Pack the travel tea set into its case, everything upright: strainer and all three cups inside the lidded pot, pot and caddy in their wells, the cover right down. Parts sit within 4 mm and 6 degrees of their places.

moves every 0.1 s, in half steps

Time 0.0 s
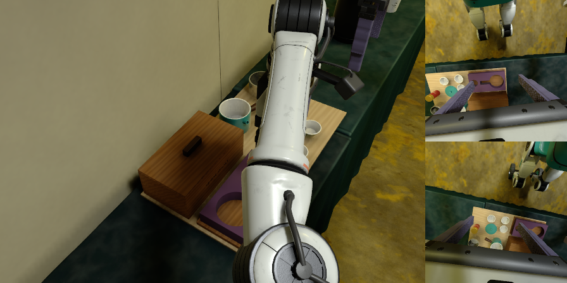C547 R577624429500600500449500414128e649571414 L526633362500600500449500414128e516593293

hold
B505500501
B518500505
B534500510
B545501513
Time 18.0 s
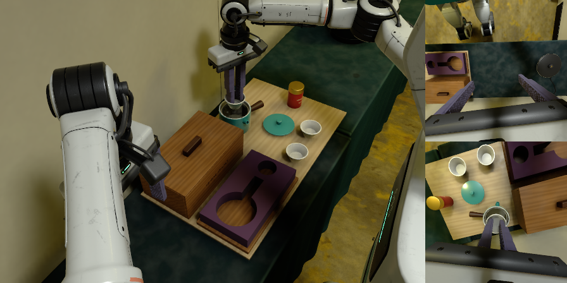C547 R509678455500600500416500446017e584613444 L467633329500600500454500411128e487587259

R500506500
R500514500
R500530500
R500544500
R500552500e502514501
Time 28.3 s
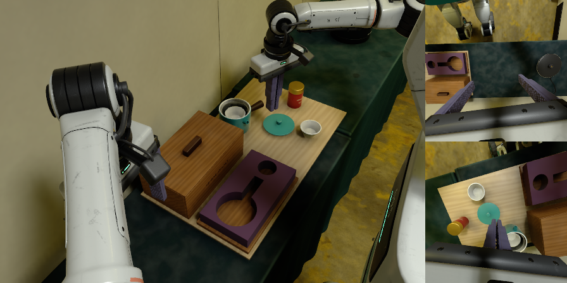C547 R537682449499600501416500446003e613616449 L467633329500600500454500411128e487587259

R600514478
R596520479
R586526482
R559530487
R530528494
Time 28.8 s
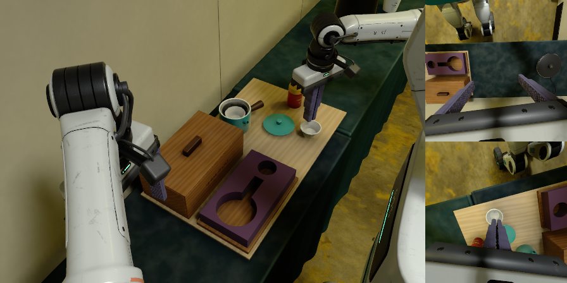C547 R560688444499600501416500446003e636622446 L467633329500600500454500411128e487587259

R512516497
hold
hold
hold
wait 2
R500506500
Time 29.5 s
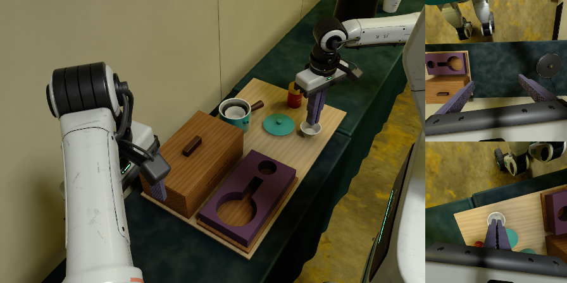C547 R562690444500600500416500446003e637623446 L467633329500600500454500411128e487587259

R500514500
R500522500
R500526500
R500524500
R500520500500500500517
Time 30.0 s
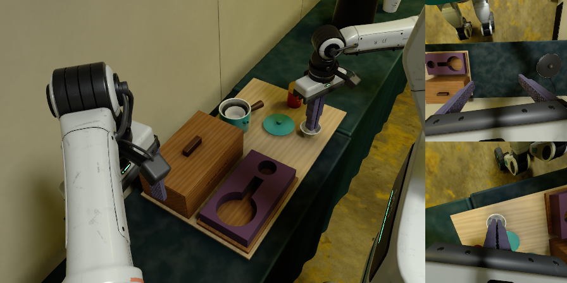C547 R562695444500600500416500446003e637623446 L467633329500600500454500411128e487587259

R498512501
R500506500
hold
hold
hold
hold
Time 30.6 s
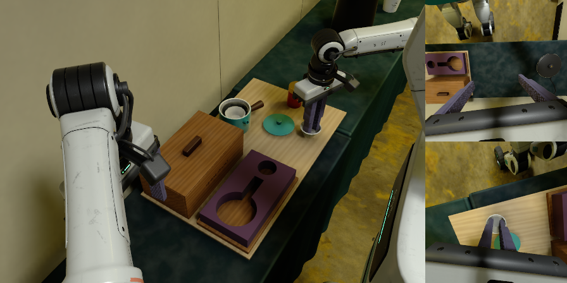C547 R561697444500600500416500446017e636623446 L467633329500600500454500411128e487587259

R498484501
R494464502
R481440505
R461424508e461476510
R435432513e432464516
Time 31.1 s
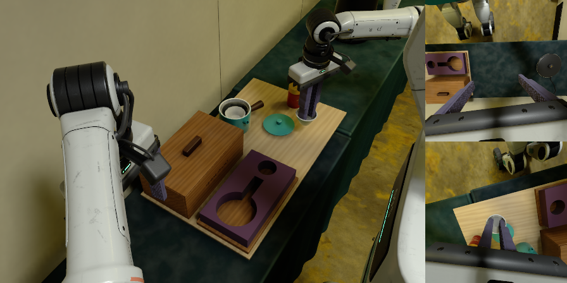C547 R555683445500600500416500446017e632621447 L467633329500600500454500411128e487587259

R414450518
R400468522
R396480523
R396484523
R396488523
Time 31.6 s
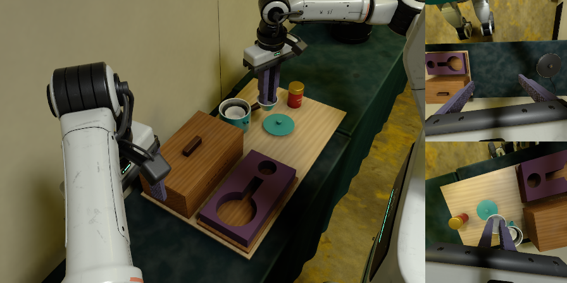C547 R528675451501600499416500446017e605613449 L467633329500600500454500411128e487587259

R396494523e398484481
R404502521
R434512515
R463520510
R485514506
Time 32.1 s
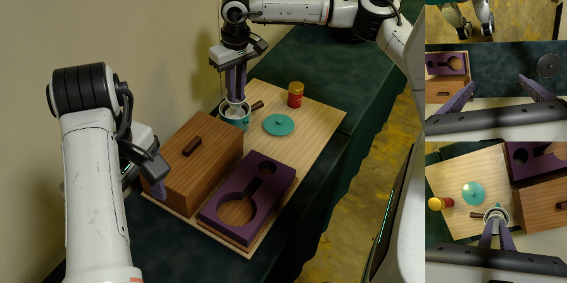C547 R510677455501600500416500446017e584612444 L467633329500600500454500411128e487587259

hold
hold
hold
R500506500
R500516500
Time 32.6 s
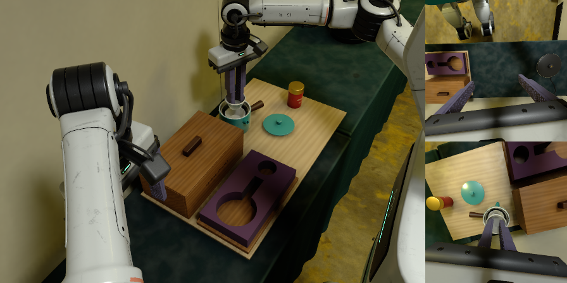C547 R510679455500600500416500446017e584612444 L467633329500600500454500411128e487587259

R500532500
R500544500
R500546500
R501540502500500500494
R500526500
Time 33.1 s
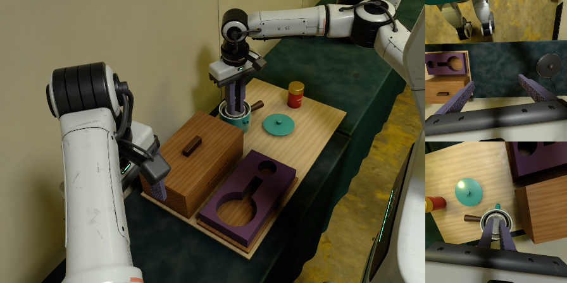C547 R510690455500600500416500446017e584617445 L467633329500600500454500411128e487587259

R500510500500500500494
hold
hold
hold
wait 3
R500486500
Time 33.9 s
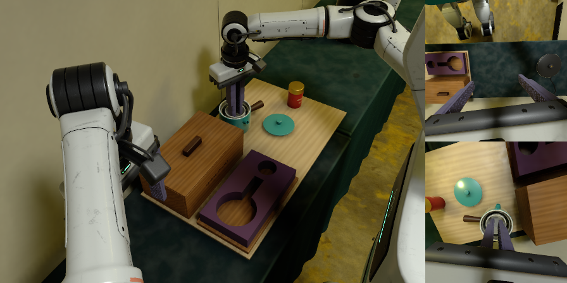C547 R510690455500600500416500446011e584617445 L467633329500600500454500411128e487587259

R500472500
R500466500
R500468500500500500540
R501480502500500500540
R499490502500500500540
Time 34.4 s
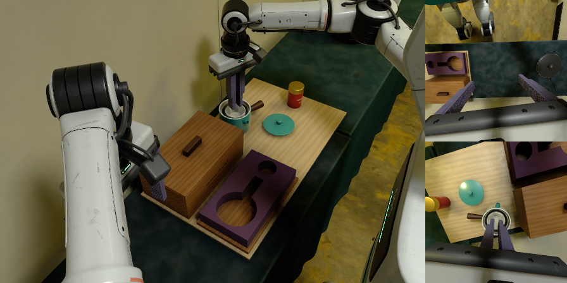C547 R510683455500600500416500446011e584615445 L467633329500600500454500411128e487587259

R498496501500500500540
R500500500500500500540
R500500500500500500540
R500500500500500500540
R500500500500500500540
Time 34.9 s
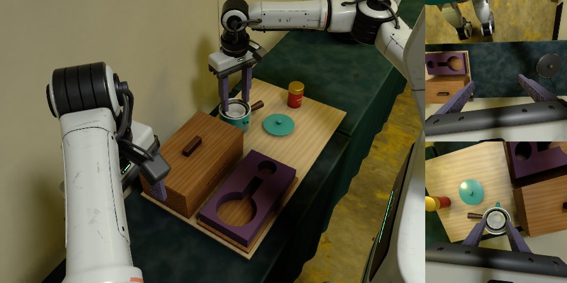C547 R510682455500600500416500446068e584614444 L467633329500600500454500411128e487587259

R500500500500500500540
hold
hold
R500506500
R500514500
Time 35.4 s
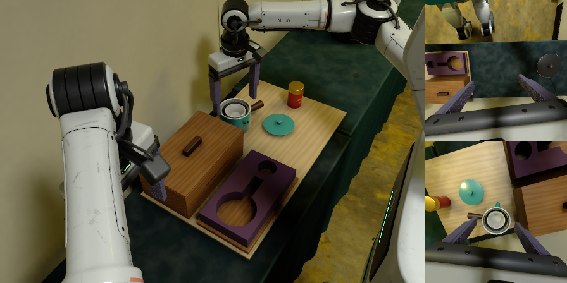C547 R510683455500600500416500446108e584615444 L467633329500600500454500411128e487587259

R500526500
R500534500
R500534500
R500526500500500500460
R500516500500500500460
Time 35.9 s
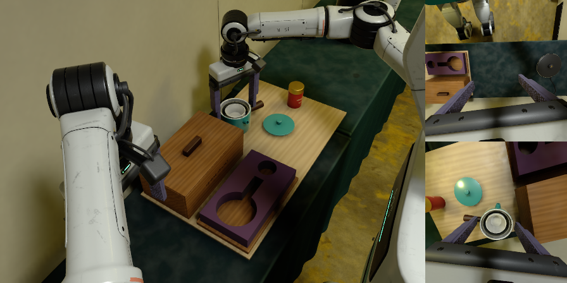C547 R509690455500600500416500446108e584618445 L467633329500600500454500411128e487587259

R500508500500500500460
hold
R500500500500500500460
R500500500500500500490
R500500500501500502490
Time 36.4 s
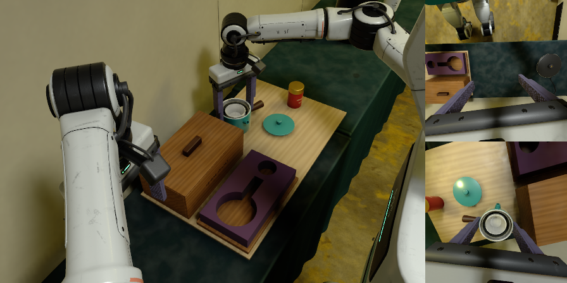C547 R509691455500600500416500446089e583618445 L467633329500600500454500411128e487587259

R500500500501500502490
hold
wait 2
R500490500500500500500
R500476500500498500500
R498452501500496500500e503474497
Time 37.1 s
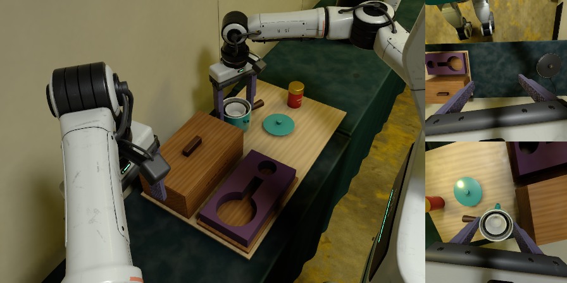C547 R509690455500600500416500446089e584618445 L467633329500600500454500411128e487587259

R500430500500494500500
R499410496500492500500
R499400488500490500500
R500406467500488500500
R500422442502490499500
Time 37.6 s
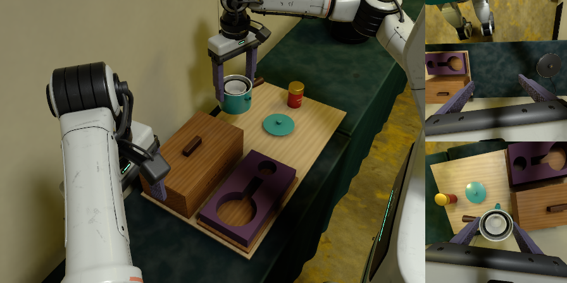C547 R509667452500600500421499439089e584608443 L467633329500600500454500411128e487587259

R500452419502490499500
R498478403500490500500
R498496397498490499500e490488492
R498504395498490499500e485488489
R498506395498488501500e481490489
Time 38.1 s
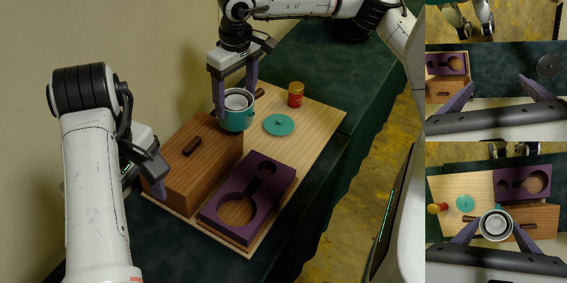C547 R509661426500600500427500432089e582604441 L467633329500600500454500411128e487587259

R498506395500488500500
R498506395500490500500
R500506395499490498500
R498506395498490501500
R498508397498490501500
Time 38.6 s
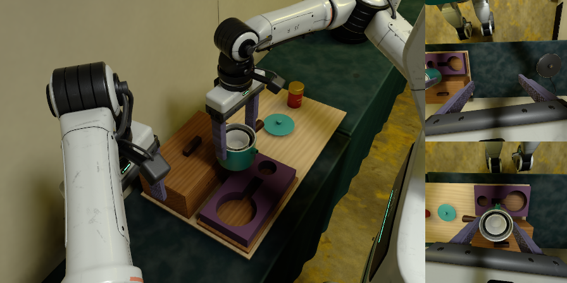C547 R508664398500600501434500425089e572602436 L467633329500600500454500411128e487587259

R499520401500490500500
R499532407500490500500e454500466
R498546430e464506474
R500552459
R499542482
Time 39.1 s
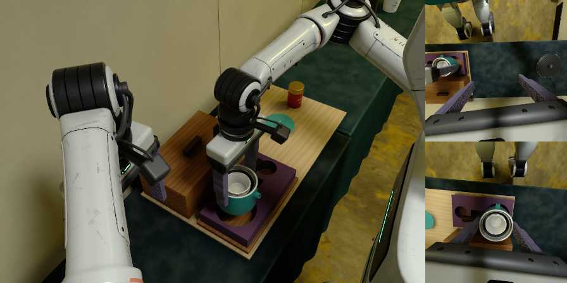C547 R508674377500600501439501421089e562604429 L467633329500600500454500411128e487587259

R500526494
R500510500
hold
R500498500
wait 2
R500500500500498500500
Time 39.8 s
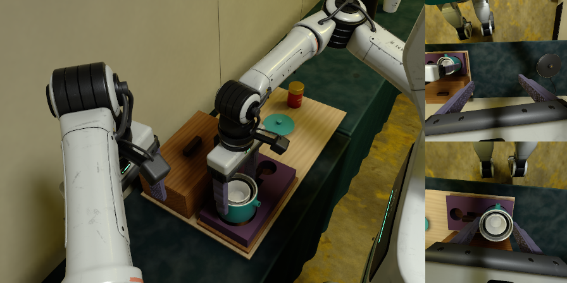C547 R508678376500600500439500421089e561606429 L467633329500600500454500411128e487587259

R498506501
R498514501
R500522500
R500526500
R500526500
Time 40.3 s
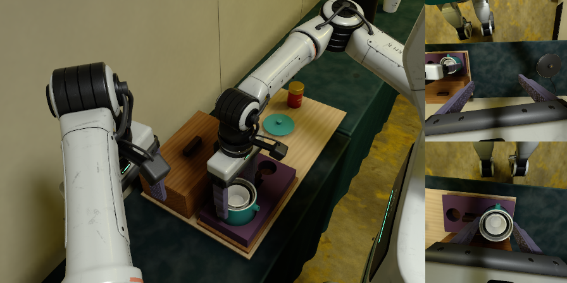C547 R507683376500600500440500420089e560608429 L467633329500600500454500411128e487587259

R502526499
R502524499500500500514
R500514500
R500506500
hold
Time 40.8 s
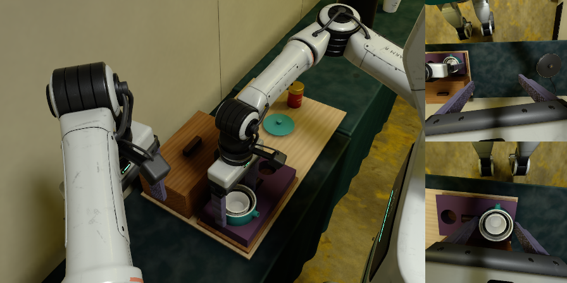C547 R507688376500600500440500420103e560611429 L467633329500600500454500411128e487587259

hold
hold
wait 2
R500484500500500500460
R500466500500500500460
R501444502500500500460
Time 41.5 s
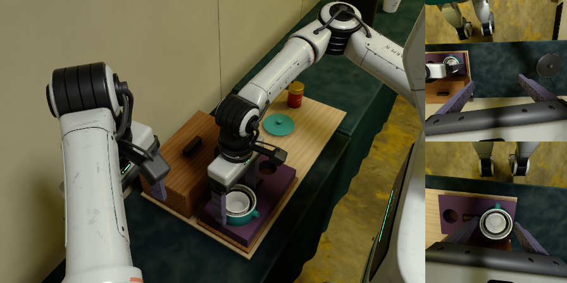C547 R508685376500600500440500420093e560609429 L467633329500600500454500411128e487587259

R502434508500500500460
R508450525500500500490
R518476547500500500490e538488527
R531498573500498500490e556498541
R539508587e570506548
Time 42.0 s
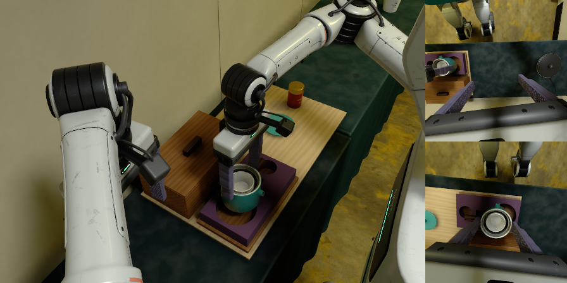C547 R512676386499600500440499420089e569605435 L467633329500600500454500411128e487587259

R543512594
R544518598501498498500
R545524602
R546530606
R547536603501498496500
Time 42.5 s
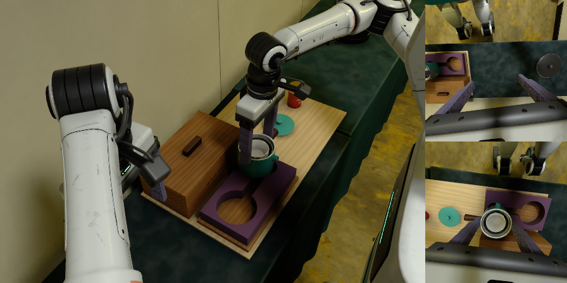C547 R522676411497600499441498419089e591610446 L467633328500600500454500411128e487587259

R550542607
R550544607e568518514
R550546607504500493500
R550538605506498492490
R542524599507498496490
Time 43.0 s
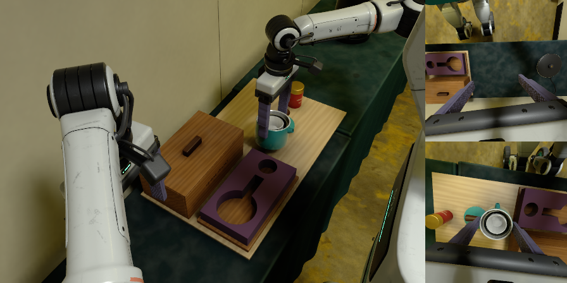C547 R535685439499600498443498418091e610616450 L467633329500600500454500411128e487587259

R536514582504498499490 L501498498
R530518567
R517524541
R509538520
R506532509
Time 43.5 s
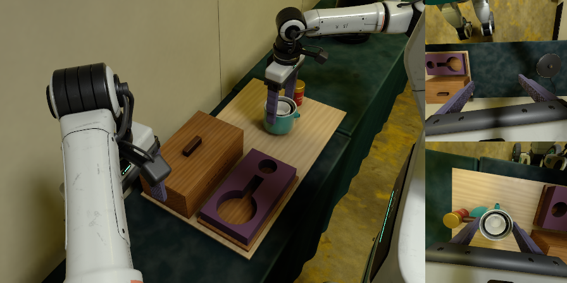C547 R540688453499600501444500417089e616618450 L467633328500600500454500411128e487587259

R505526503
hold
R505522505
R505518505
R505510505
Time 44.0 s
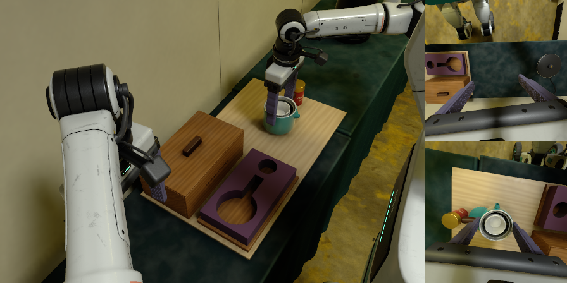C547 R540689453499600501444500417090e616618450 L467633328500600500454500411128e487587259

R505496503
R505468503
R500436500
R498418499e493470498
R497420495
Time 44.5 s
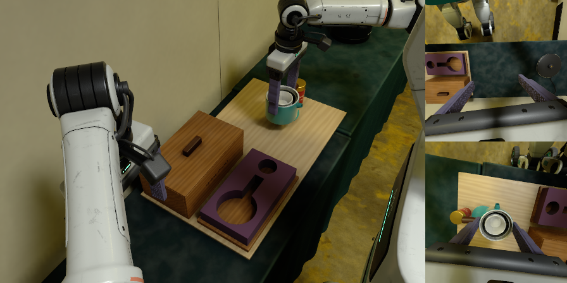C547 R541678454500600500443499418090e616615449 L467633329500600500454500411128e487587259

R491440482
R484466463
R474488439502502499500
R464500418500504500500
R459506407
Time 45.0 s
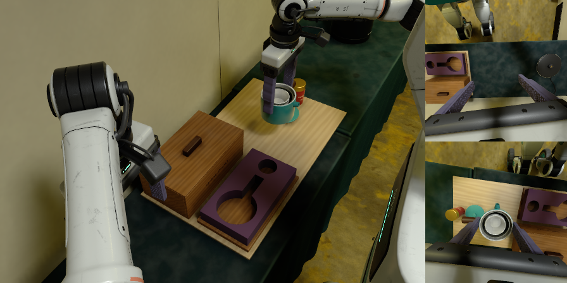C547 R535670441500600500442500418090e610611449 L467633329500600500454500411128e487587259

R457508404500504500500
R456506402500504500500e435482490
R458504401498504501500e432480485
R458504403498504501500e429486481
R458506403e426486476
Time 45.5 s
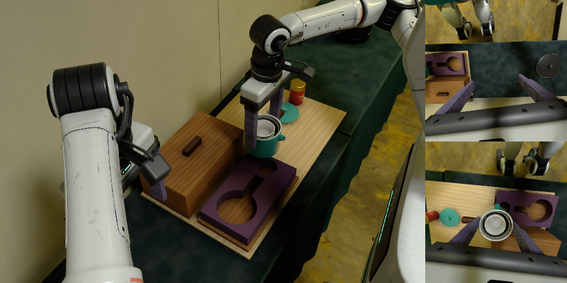C547 R524672414500600500439500421090e592608446 L467633329500600500454500411128e487587259

R458506403500502500500e422486471
R457506404500504500500e421488465
R457506404498504501500e421490458
R459506405499504502500e426492455
R464506416e435494455
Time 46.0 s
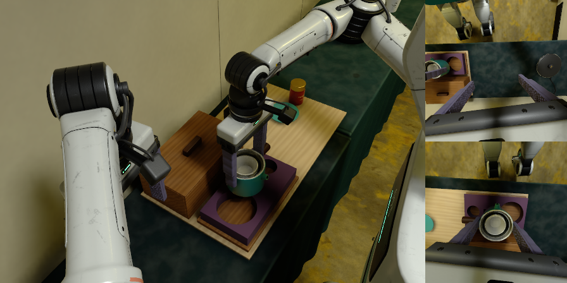C547 R512675388500600500436500423090e570605435 L467633329500600500454500411128e487587259

R470506431500502500500
R481510457
R491514480
R498510494
hold
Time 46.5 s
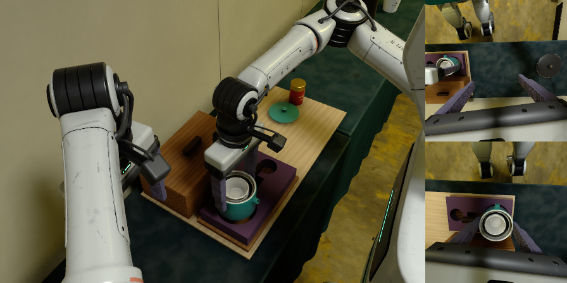C547 R507678377500600500436500423090e561605429 L467633329500600500454500411128e487587259

hold
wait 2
R500500500
R501506498500498500500
R501516498
R502522499
